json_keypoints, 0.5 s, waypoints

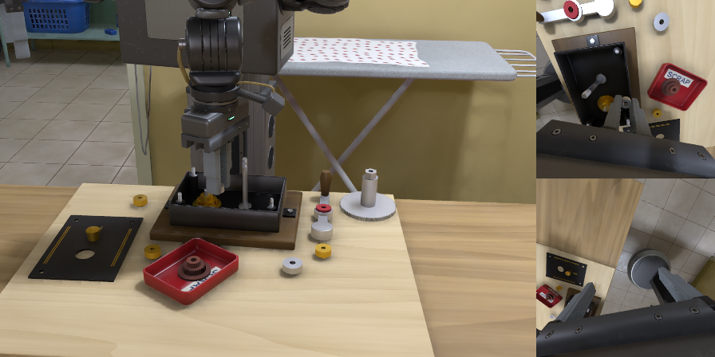R 457 -192 1138, 1 1 -100, -73 -68 -1, 110. L 563 192 979, 1 0 -100, 97 -23 1, 16. Base. Camera 1326 458 1390, -87 -22 -45, -25 97 1
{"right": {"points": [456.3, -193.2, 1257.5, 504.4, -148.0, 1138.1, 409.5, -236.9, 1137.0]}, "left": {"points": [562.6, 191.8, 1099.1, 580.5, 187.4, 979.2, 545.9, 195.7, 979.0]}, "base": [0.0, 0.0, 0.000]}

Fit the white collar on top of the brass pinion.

{"right": {"points": [455.6, -192.8, 1257.5, 503.7, -147.7, 1138.0, 408.9, -236.6, 1136.9]}, "left": {"points": [519.8, 155.2, 1080.0, 527.8, 150.1, 960.0, 510.3, 159.9, 960.0]}, "base": [0.3, 0.0, 0.000]}
